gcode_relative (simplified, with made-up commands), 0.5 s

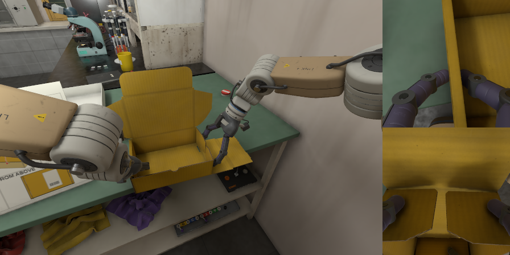R 517 -162 37, -3 49 -87, -100 -6 0, 96, tips 0 -57 146, 0 56 147. L 480 89 42, 57 2 -82, 2 -100 -1, 5, tips 0 20 145, 0 -2 147. Base. Head -12 38. Camera 120 -19 463, 77 -16 -62, -21 -98 0

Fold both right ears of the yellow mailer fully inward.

T1 G91 G1 X-3.1 Y36.5 Z-0.1 A2.0 B0.5 C0.0 S97.2
T2 G91 G1 X0.0 Y0.0 Z0.0 A0.0 B0.0 C0.0 S0.0
T2 M100 (thumb) 0.0 -7.8 -3.1
T2 M100 (index) 0.0 11.9 -9.7
